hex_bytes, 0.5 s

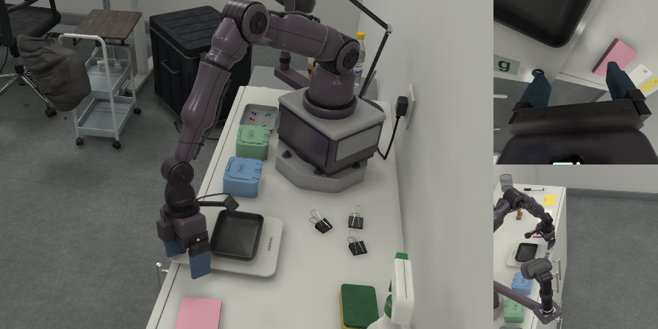R -91 755 677, 9 95 -30, 56 -30 -77, 94. Camera 803, 2 61 79, 100 -3 0

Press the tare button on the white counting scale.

7E28A75B7800800800000
